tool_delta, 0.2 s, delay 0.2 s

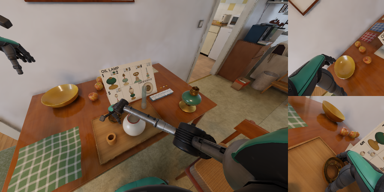R -190 593 398, 0 100 0, -68 0 73, 96, tips 15 -11 123, 21 104 125, 4 105 125, -13 105 121, -28 103 103. L -531 226 425, 0 100 0, 34 0 -94, 96, tips 15 12 123, 21 -106 124, 4 -106 125, -13 -107 122, -28 -104 102. Base. Head -15 41. Camera 627, 1 70 72, 100 -1 0

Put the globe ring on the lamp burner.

R500500500500500500496t500504501i499499500m500492500r500490500l500498501 L500500500 B500500500
